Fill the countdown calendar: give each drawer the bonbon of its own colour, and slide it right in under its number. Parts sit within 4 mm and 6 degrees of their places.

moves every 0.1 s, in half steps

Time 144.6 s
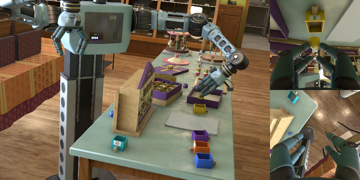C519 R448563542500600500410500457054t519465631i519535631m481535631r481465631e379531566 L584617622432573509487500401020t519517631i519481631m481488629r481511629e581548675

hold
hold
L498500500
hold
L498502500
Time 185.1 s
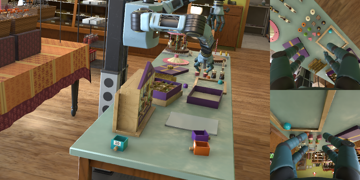C519 R611617741511577563402500518036t519474631i519526631m481526631r481474631e571545642 L628563777500600500543500410055t519536631i519465631m481465631r481536631e581524834

B500526500
B500520500
B500513500
B501506500
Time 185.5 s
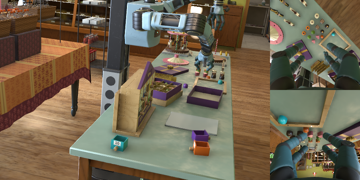C519 R613617749511577563402500518036t519474631i519526631m481526631r481474631e573545651 L629563785500600500543500410055t519536631i519465631m481465631r481536631e584524843

hold
hold
hold
hold
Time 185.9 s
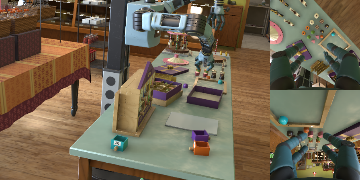C519 R613617748511577563402500518036t519474631i519526631m481526631r481474631e573545651 L629563784500600500543500410055t519536631i519465631m481465631r481536631e584524844

hold
hold
hold
hold
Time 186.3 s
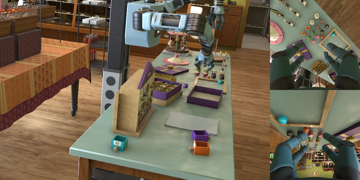C519 R613617749511577563402500518036t519474631i519526631m481526631r481474631e573545651 L629563784500600500543500410055t519536631i519465631m481465631r481536631e584525844

R506502511
R515506528
R533512555
R549516575
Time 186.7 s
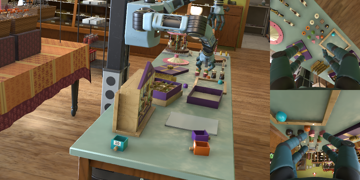C519 R617619755511577563402500517036t519474631i519526631m481526631r481474631e575547656 L629563784500600500543500410055t519536631i519465631m481465631r481536631e584525844

R554518582
R551516577
R538512559
R524506539
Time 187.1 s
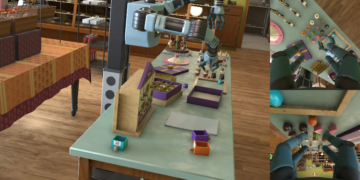C519 R626622767510577563401499517036t519474631i519526631m481526631r481474631e579554671 L630563784500600500543500410055t519536631i519465631m481465631r481536631e584524844

R511502518
R503500508
hold
hold
hold
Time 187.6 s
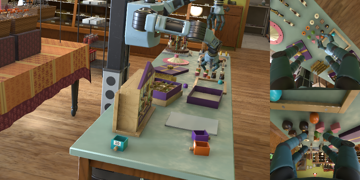C519 R627622769511577563402500517036t519474631i519526631m481526631r481474631e580556674 L629563784500600500543500410055t519536631i519465631m481465631r481536631e584524844

hold
hold
R497498496
hold
R497498496
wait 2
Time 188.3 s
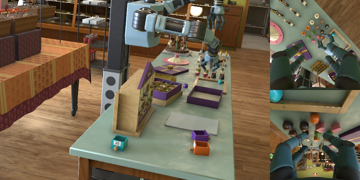C519 R627622769511577563402500518036t519474631i519526631m481526631r481474631e580555674 L629563784500600500543500410055t519536631i519465631m481465631r481536631e584524844

R498516498
R498534498
R498550498502498500500
R498552498
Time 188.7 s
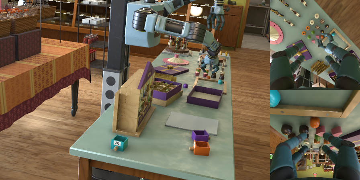C519 R627627769511577563401500517036t519474631i519526631m481526631r481474631e579559675 L629563784500600500543500410055t519536631i519465631m481465631r481536631e584524844

R498544498
R496528501t500505500i500495500m500494500r500506500
R496514501t500502500i500499500m500498500r500502500
Rt500504500i500493499m500493499r500507499
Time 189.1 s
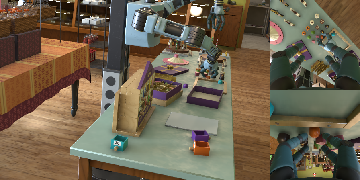C519 R627633769511576564401500517031t519476631i519524631m481524631r481477631e579563676 L629563784500600500543500410055t519536631i519465631m481465631r481536631e584524844

Rt500504500i500496500m500495500r500505500
hold
Rt500504500i500497500m500496500r500504500
Rt500504500i500496500m500496500r500504500
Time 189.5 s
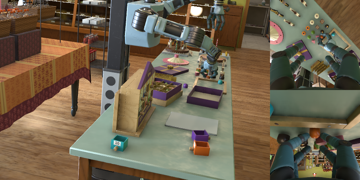C519 R627633769511576564401500517023t519480631i519520631m481519631r481481631e579564676 L629563784500600500543500410055t519536631i519465631m481465631r481536631e584524844

Rt500504500m500496500r500504500
Rt500499500i500501500m500499500r500500501
Rt500503499i500496499m500496499r500503499
Ri500494498m500495498r500504498
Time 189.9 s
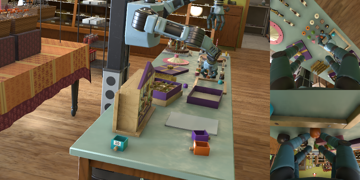C519 R627633769511576564401500517021t519482631i519519631m481515630r481484631e579564676 L629563784500600500543500410055t519536631i519465631m481465631r481536631e584524844

Rt500505499i500493498r500506498
R498498498m500496499
hold
R498496498
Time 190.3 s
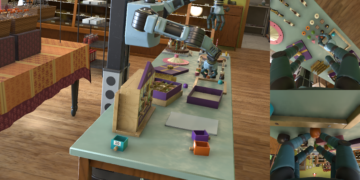C519 R627633769511576564401500517019t519483631i519518631m481511629r481489629e579564676 L629563784500600500543500410055t519536631i519465631m481465631r481536631e584524844

R498486498
R497472496
R497450492498504500500
R497434484498510500500
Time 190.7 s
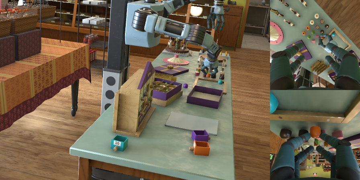C519 R627628768512577563402500518019t519483631i519518631m481510629r481490629e579561675 L629563784500600500543500410055t519536631i519465631m481465631r481536631e584524844

R499430458498518500500
R500436427496528501500
R501450392494540503500
R503464370494550503500
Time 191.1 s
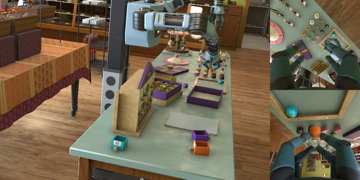C519 R628618755523578558407500536019t519483631i519518631m481510629r481490629e578546665 L629563784500600500543500410055t519536631i519465631m481465631r481536631e584524844

R503478356494558503500
R502488352497562505500e458408444
R500494352497564505500e454464418
R502496352498566502500e450520393
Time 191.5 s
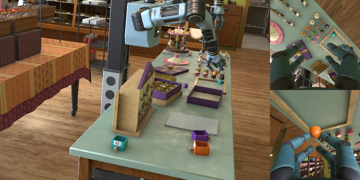C519 R629615729540580545426499568019t519483631i519518631m481510629r481490629e571530654 L629563785500600500543500410055t519536631i519465631m481465631r481536631e584525844

R504496349500568498500e443552384
R506496349501566496500e433568387
R506496351503562495500e430562404
R507498353503558493500e426558417
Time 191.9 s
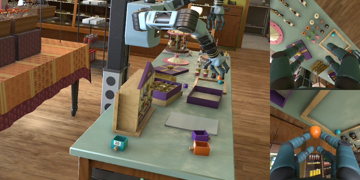C519 R631614703556578527457499590019t519483631i519518631m481510629r481490629e560539634 L629563784500600500543500410055t519536631i519465631m481465631r481536631e584525844

R505498368501548494500e431542434
R504498388499536496500e444528454
R503500418500524498500e463512474
R502500447500516498500
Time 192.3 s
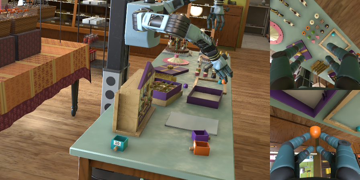C519 R632614685562577516477499597019t519483631i519518631m481510629r481490629e549545624 L629563784500600500543500410055t519536631i519465631m481465631r481536631e584525844

R499500472
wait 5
R498498500
hold
hold
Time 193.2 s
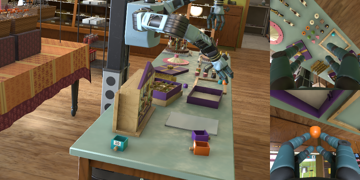C519 R632614682563577514479500598019t519483631i519518631m481510629r481490629e548545623 L629563784500600500543500410055t519536631i519465631m481465631r481536631e584525844

B500497498
B499487491
R498500498 B498473481
B496460472
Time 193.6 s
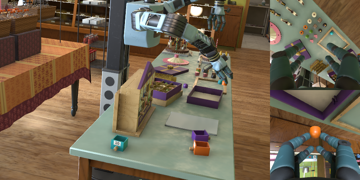C519 R629614675563577511482500598019t519483631i519518631m481510629r481490629e542545617 L629563778500600499540499408055t519536631i519465631m481465631r481536631e585525836

B495451465
B494444461
B493441459
B493443460
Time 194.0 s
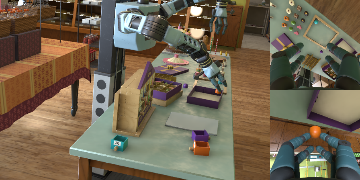C519 R611614638564577505493499600019t519483631i519518631m481510629r481490629e519545592 L623563739500600500529500404055t519536631i519465631m481465631r481536631e586525805

B494448463
B496456468
B497467476
B498480486
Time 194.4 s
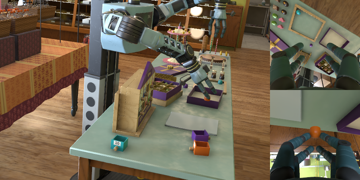C519 R593614610565576499503499600019t519483631i519518631m481510629r481490629e497545574 L614562709501600500520500402055t519536631i519465631m481465631r481536631e585525779

hold
hold
hold
hold
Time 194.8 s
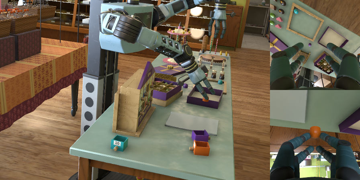C519 R592614610564577498504500600019t519483631i519518631m481510629r481490629e496545572 L614563709500600500519500402055t519536631i519465631m481465631r481536631e584525777

hold
hold
hold
hold
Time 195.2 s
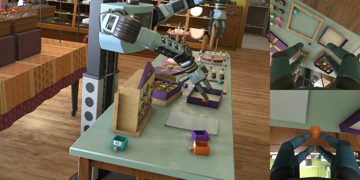C519 R592614608564576498504499600019t519483631i519518631m481510629r481490629e495545572 L614563708500600500519500402055t519536631i519465631m481465631r481536631e584525777

hold
hold
hold
R495486493
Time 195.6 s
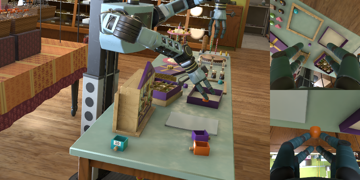C519 R592614609564577498504500600019t519483631i519518631m481510629r481490629e495545572 L614563708500600500519500402055t519536631i519465631m481465631r481536631e584525777

R493476479
R487470445
R479474410
R472484377e429492487
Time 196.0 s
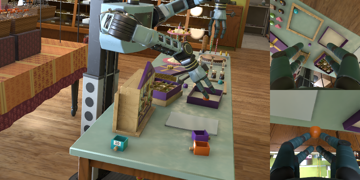C519 R590610601564577498504500600019t519483631i519518631m481510629r481490629e489543570 L614563708500600500519500402055t519536631i519465631m481465631r481536631e584525777

R467492359e425492490
R466498352
R466498352
R466498352
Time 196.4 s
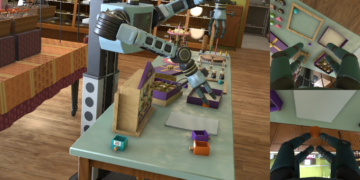C519 R585609575564576498504499600019t519483631i519518631m481510629r481490629e476543569 L614563708500600500519500402055t519536631i519465631m481465631r481536631e584525777

R466498352498502500500
R466498352
R466500352
R468506353
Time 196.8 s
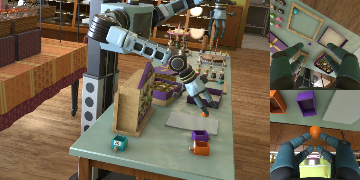C519 R579609549564577498504499600019t519483631i519518631m481510629r481490629e472547569 L614563708500600500519500402055t519536631i519465631m481465631r481536631e584525777

R469512359
R473524383
R479536410
R487538447
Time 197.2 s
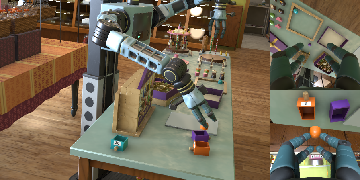C519 R574613526564577498504499600019t519483631i519518631m481510629r481490629e477551569 L614563708500600500519500402055t519536631i519465631m481465631r481536631e584525777

R494534475
R497520492
hold
hold
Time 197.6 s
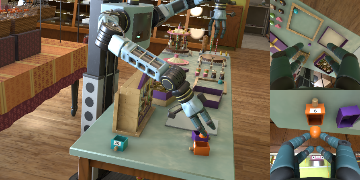C519 R573618523564577497504500600019t519483631i519518631m481510629r481490629e479554569 L614563708500600500519500402055t519536631i519465631m481465631r481536631e584525777

hold
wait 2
R501498506
hold
hold
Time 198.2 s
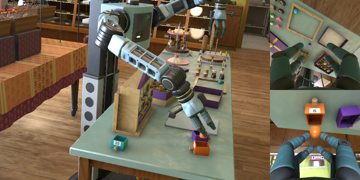C519 R574618523564577497505500600019t519483631i519518631m481510629r481490629e479554569 L614563708500600500519500402055t519536631i519465631m481465631r481536631e584525777

hold
hold
R498510500
R498522500
R498534500
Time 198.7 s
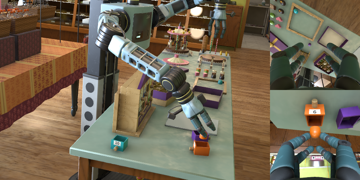C519 R574620523564577497504500600019t519483631i519518631m481510629r481490629e480554569 L614563708500600500519500402055t519536631i519465631m481465631r481536631e584525777

R498536500
R498532502
R498522502i500495499
R498514502t500501500i500498500
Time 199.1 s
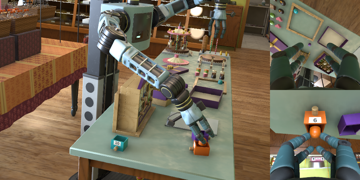C519 R574626523564577497505500600019t519483631i519518631m481510629r481490629e482557569 L614563708500600500519500402055t519536631i519465631m481465631r481536631e584525777

R498506502t500499500i500501500m500501500r500499500
R498502502t500496500i500503500m500504500r500496500
Rt500495499i500505499m500506500r500494500
Rt500484500i500516500m500519502r500481502
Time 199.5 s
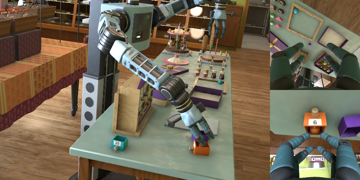C519 R574627523564577497504500600025t519480631i519521631m481513629r481487629e482558569 L614563708500600500519500402055t519536631i519465631m481465631r481536631e584525777

Rt500487500i500512500m500519502r500481502
R498492502
R496488503501500504500m500509500e506484501
R487488504502500524500r500496500e525470502
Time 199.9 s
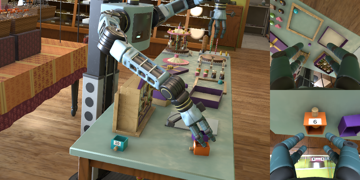C519 R574626523564577497505500600049t519467631i519533631m481531631r481469631e482557569 L614563708500600500519500402055t519536631i519465631m481465631r481536631e584525777

R474494504502500548500e550466506
R466502503501500559500m500501500
R464510504501502557500
R472508503500502538500
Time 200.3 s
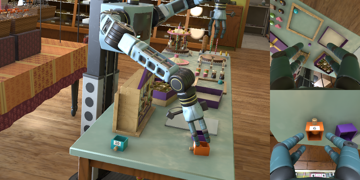C519 R568627523539592499505500600050t519467631i519533631m481533631r481468631e490552570 L614563708500600500519500402055t519536631i519465631m481465631r481536631e584525777

hold
hold
hold
hold
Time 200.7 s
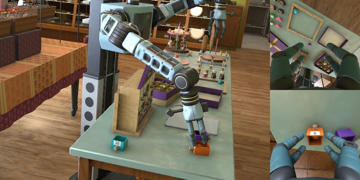C519 R566627523531595498505500600050t519467631i519533631m481533631r481468631e493551571 L614563708500600500519500402055t519536631i519465631m481465631r481536631e584525777

R485512505
R470528505
R466538505
R472540504t500506500i500495500m500495500r500505500
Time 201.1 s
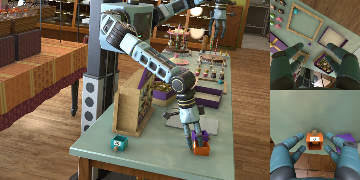C519 R563631524531595498505500600050t519467631i519533631m481533631r481468631e490552570 L614563708500600500519500402055t519536631i519465631m481465631r481536631e584525777

R482528503t500510500
R490516504t500505500r500505500
R496504503t500505500i500495500m500501500r500499500
Rt500503500i500495500m500501500r500499500
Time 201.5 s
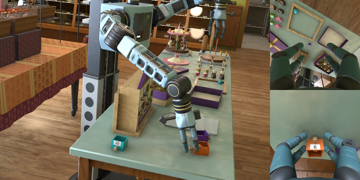C519 R561635524531595498505500600038t519474631i519528631m481530631r481470631e489554570 L614563708500600500519500402055t519536631i519465631m481465631r481536631e584525777

Ri500495500
Rt500502499i500496499m500494499r500506499
Rt500508497i500487496m500483496r500517496
R498496502t500514495i500478492m500473492r500527492
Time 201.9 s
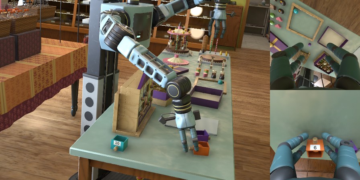C519 R561636524531595498505500600027t519479630i519522630m481529631r481471631e489554570 L614563708500600500519500402055t519536631i519465631m481465631r481536631e584525777

R498488502501500494500t500514495i500478491m500472491r500528491
R498476502501498492500t500507497i500488495m500475492r500525492
R497452505502488502500t500488504i500516506m500494500r500505500
R496436511505472515500r500506500
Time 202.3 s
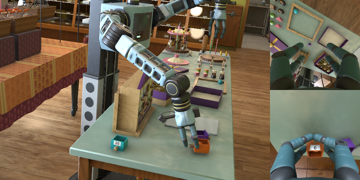C519 R561632524533594500503499600002t519488627i519506625m481529631r481472631e487553570 L614563708500600500519500402055t519536631i519465631m481465631r481536631e584525777

R488434524504446524500m500492500r500508500
R480446542504420522500m500490500r500510500
R474462551500402514500m500489499r500511499
R472472555501394506500m500488498r500512498
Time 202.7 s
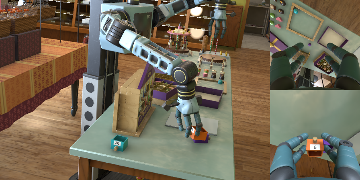C519 R558622530519598511463496593030t519477631i519523631m481529632r481471633e489549570 L614563708500600500519500402055t519536631i519465631m481465631r481536631e584525777

R470482553500392502500m500487498r500513498
R472488551500392502500m500486497r500514497
R476490551502394502500m500485497r500515497e502490502 Le502500498
R476492551502394502500m500484496r500516496
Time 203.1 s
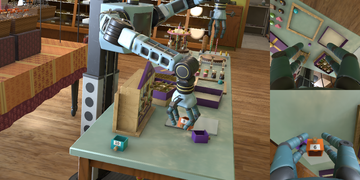C519 R553620539507598520414496551030t519477631i519523631m481529632r481471633e487548570 L614563708500600500519500402055t519536631i519465631m481465631r481536631e584525777

R476492551502394500500m500483496r500517495
R475492549500394500500m500482495r500518495
R475492549500394500500m500481495r500519495
R475492549500394500500m500480494r500519494
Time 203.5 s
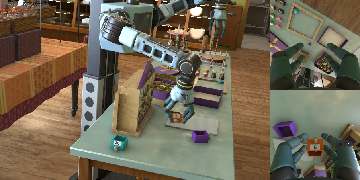C519 R549619547493598520401496489030t519477631i519523631m481529632r481472632e486546570 L614563708500600500519500402055t519536631i519465631m481465631r481536631e584525777

R474490553502394500500m500479494r500520494
R474490553502394500500r500521493e486488498
R471490555502396502500m500478493r500522493e482486499
R469492558502398502500m500477493r500523493e482486499
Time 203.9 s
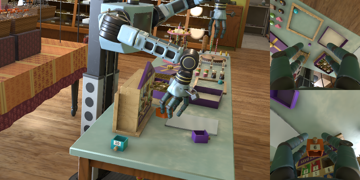C519 R544618556483598512428496431030t519477631i519523631m481528632r481472632e482545569 L614563708500600500519500402055t519536631i519465631m481465631r481536631e584525777

R464496552509410509500m500476492r500524492e492494499
R463498545517424516500m500475492r500525492
R466500530517448519500m500474491r500525491
R472500517513470518500r500526491
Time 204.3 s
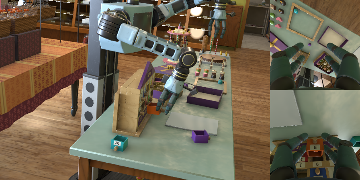C519 R538617564471595508469498405030t519477631i519523631m481528632r481472632e481544569 L614563708500600500519500402055t519536631i519465631m481465631r481536631e584525777

R481500509508486513500m500473490r500527490
Rm500472489r500528490
R494500503m500471489
Rr500529489
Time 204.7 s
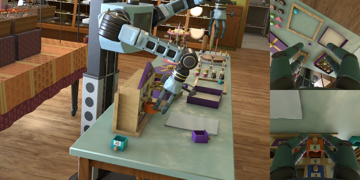C519 R536617565465593509475500403030t519477631i519523631m481528632r481472632e482544569 L614563708500600500519500402055t519536631i519465631m481465631r481536631e584525777

Rm500470488r500530488
Rm500469488r500531488
Rr500532488
Rm500468487r500533487
R498500500m500467487
Rm500466486r500534486
Rr500535486
R498498500m500465485r500535485
Rm500464484r500536485
Rr500537484
R498498502491500495500m500463483
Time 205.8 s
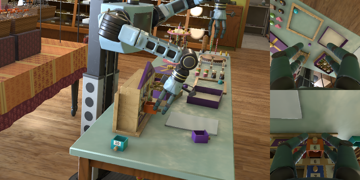C519 R536617564465593509475500403030t519477631i519523631m481528632r481472632e482544569 L614563708500600500519500402055t519536631i519465631m481465631r481536631e584525777

R502496502476502492500m500462483r500538483
R504494501472502490500r500539483
R504494501481500493500m500461482r500539482
Rr500540482
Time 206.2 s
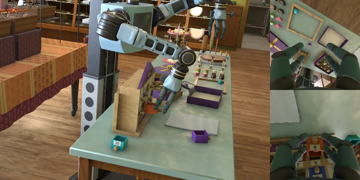C519 R536617564470595497474489404030t519477631i519523631m481528632r481472632e479543569 L614563708500600500519500402055t519536631i519465631m481465631r481536631e584525777

R498500502r500541481
Rm500460481
hold
Rm500459481r500542481
